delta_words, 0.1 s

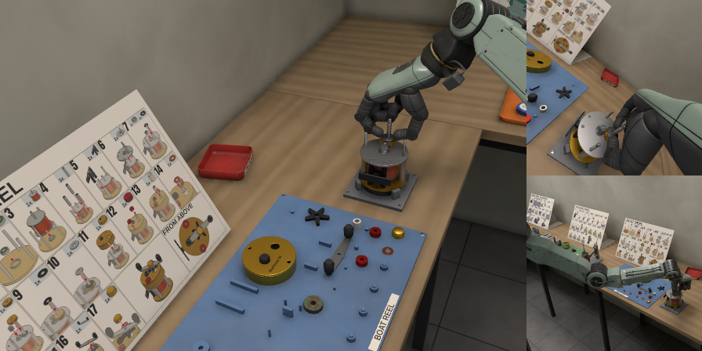R 197 539 823, 0 100 0, -88 0 47, 8, tips 22 36 129, 24 73 131, 8 53 81, -13 50 73. Base. Camera 635, -5 60 80, 100 8 0

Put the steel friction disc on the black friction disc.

R down 1 close 2t500500501i500498499m500500500r500500500 B500500500
